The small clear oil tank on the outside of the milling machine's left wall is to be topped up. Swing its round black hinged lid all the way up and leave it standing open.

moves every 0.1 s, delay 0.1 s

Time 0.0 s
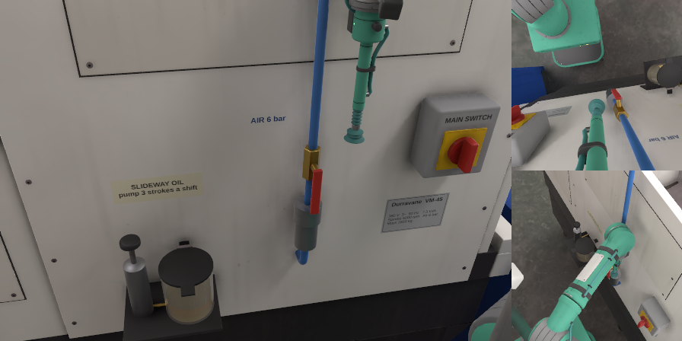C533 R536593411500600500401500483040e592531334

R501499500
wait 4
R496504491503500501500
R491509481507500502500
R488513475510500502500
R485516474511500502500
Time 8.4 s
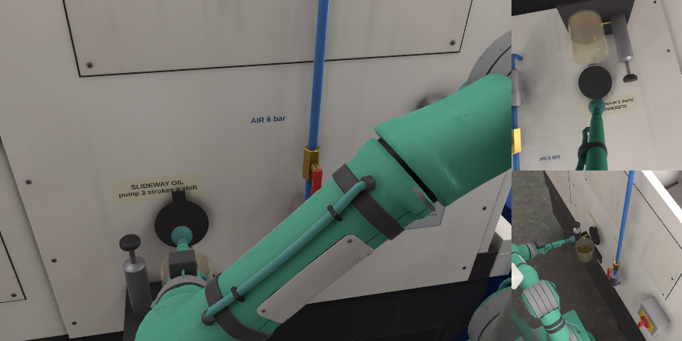C533 R468623389484534593402500482040e556541336

hold
hold
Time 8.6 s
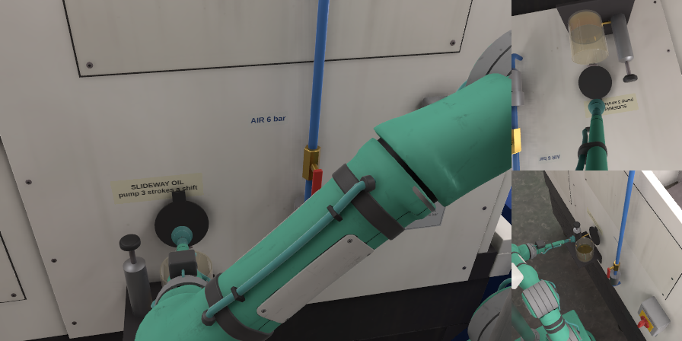C533 R468623389484534593402500482040e556541336

done
